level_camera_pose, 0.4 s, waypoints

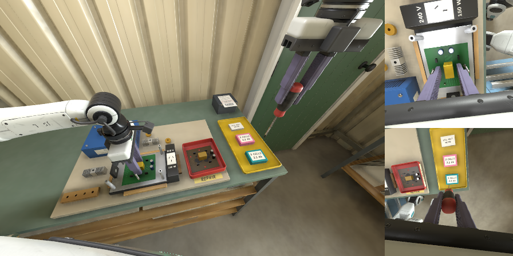R 257 189 302, 0 100 0, 100 0 -6, 29. L -201 436 237, 0 100 -1, 21 -1 -98, 39. Base. Head 8 45. Camera 498, 0 71 71, 100 0 0
R564547326500600500600500494029 L450609309500600499521499402039 B500500500 E500500

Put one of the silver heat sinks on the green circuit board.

R564547325500600500600500494000 L450601309500600500521500402039
